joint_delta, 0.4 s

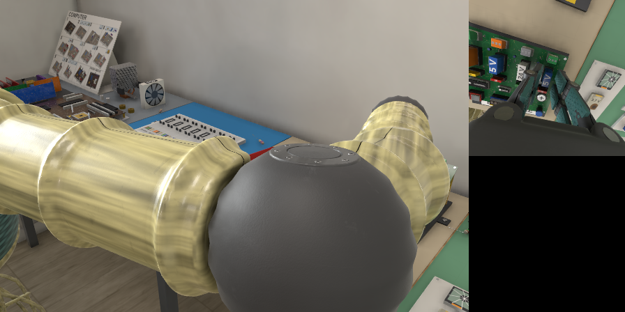R joints 147 81 23 108 -87 -77 21, 600 -598 65, 0 -1 -100, 1 -100 1, 26. Torso joints 613. Base. Camera -19 -840 556, 64 62 -46, 70 -72 0

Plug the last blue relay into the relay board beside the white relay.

R540515530531509433524556 T499 B500500500
